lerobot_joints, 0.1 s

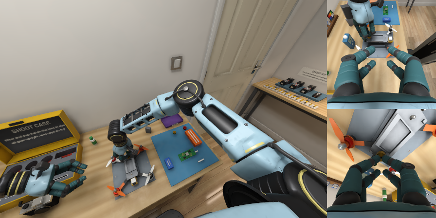R joints 95 5 -121 83 94 -55 -50, 467 36 892, 11 8 -99, -61 80 0, 1, tips 18 -9 131, 19 8 130, -19 10 131, -19 -10 131. L joints 59 81 -77 113 132 -56 8, 392 192 991, -1 -79 -62, -100 2 0, 26, tips 19 21 131, 19 -21 131, -19 -21 131, -19 21 131. Torso joints 754. Base. Camera 126 -34 1461, 68 -32 -66, -42 -91 0
{"right_j1.pos": 95.5, "right_j2.pos": 4.7, "right_j3.pos": -120.6, "right_j4.pos": 83.3, "right_j5.pos": 94.4, "right_j6.pos": -54.9, "right_j7.pos": -49.8, "right_grip.pos": 1, "right_thumb_x.pos": 18.5, "right_thumb_y.pos": -9.5, "right_thumb_z.pos": 131.2, "right_index_x.pos": 18.6, "right_index_y.pos": 8.2, "right_index_z.pos": 130.4, "right_middle_x.pos": -18.6, "right_middle_y.pos": 10.2, "right_middle_z.pos": 130.9, "right_ring_x.pos": -18.6, "right_ring_y.pos": -10.1, "right_ring_z.pos": 131.1, "left_j1.pos": 58.7, "left_j2.pos": 80.7, "left_j3.pos": -77.2, "left_j4.pos": 112.9, "left_j5.pos": 131.9, "left_j6.pos": -55.8, "left_j7.pos": 7.9, "left_grip.pos": 23, "left_thumb_x.pos": 18.6, "left_thumb_y.pos": 20.8, "left_thumb_z.pos": 131.2, "left_index_x.pos": 18.6, "left_index_y.pos": -20.9, "left_index_z.pos": 131.1, "left_middle_x.pos": -18.6, "left_middle_y.pos": -21.1, "left_middle_z.pos": 131.1, "left_ring_x.pos": -18.6, "left_ring_y.pos": 20.8, "left_ring_z.pos": 131.0, "t1.pos": 753.6, "forward.pos": 0.0, "left.pos": 0.0, "turn_left.pos": 0.0}

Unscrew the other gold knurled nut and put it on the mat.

{"right_j1.pos": 92.5, "right_j2.pos": 6.2, "right_j3.pos": -118.4, "right_j4.pos": 82.0, "right_j5.pos": 96.6, "right_j6.pos": -54.4, "right_j7.pos": -90.1, "right_grip.pos": 10, "right_thumb_x.pos": 18.5, "right_thumb_y.pos": -18.5, "right_thumb_z.pos": 134.2, "right_index_x.pos": 18.6, "right_index_y.pos": 10.2, "right_index_z.pos": 130.4, "right_middle_x.pos": -18.6, "right_middle_y.pos": 10.4, "right_middle_z.pos": 131.0, "right_ring_x.pos": -18.6, "right_ring_y.pos": -10.4, "right_ring_z.pos": 131.2, "left_j1.pos": 58.8, "left_j2.pos": 80.6, "left_j3.pos": -77.2, "left_j4.pos": 112.7, "left_j5.pos": 131.9, "left_j6.pos": -56.1, "left_j7.pos": 7.9, "left_grip.pos": 23, "left_thumb_x.pos": 18.6, "left_thumb_y.pos": 21.0, "left_thumb_z.pos": 131.3, "left_index_x.pos": 18.6, "left_index_y.pos": -20.6, "left_index_z.pos": 131.4, "left_middle_x.pos": -18.6, "left_middle_y.pos": -20.8, "left_middle_z.pos": 131.5, "left_ring_x.pos": -18.6, "left_ring_y.pos": 21.4, "left_ring_z.pos": 131.2, "t1.pos": 752.7, "forward.pos": 0.0, "left.pos": 0.2, "turn_left.pos": 0.0}
